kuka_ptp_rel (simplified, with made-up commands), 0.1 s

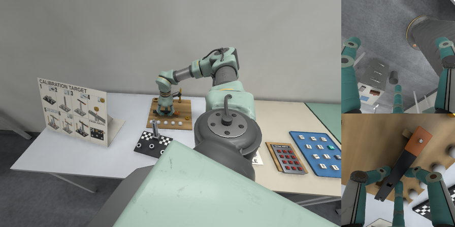R joints 79 80 -107 96 -116 73 61, 373 -523 39, 0 0 -100, -46 89 0, 27, tips 0 -24 146, 17 12 145, -17 12 145. L joints 124 56 -87 117 -111 138 -76, 360 273 430, 0 0 -100, 0 -100 0, 142, tips 0 82 147, 71 -41 147, -71 -41 147. Torso joints 413. Base. Head -59 48. Camera 66 -69 646, 34 -57 -75, -86 -52 0

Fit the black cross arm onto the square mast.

R: PTP_REL {A1 1.60, A2 1.05, A3 0.99, A4 4.31, A5 -1.91, A6 3.67, A7 2.98}
R: GRIP(12.2)
R: SET_index({index_x 1.3, index_y -0.9, index_z -0.4})
R: SET_middle({middle_x -0.2, middle_y -0.9, middle_z -0.7})
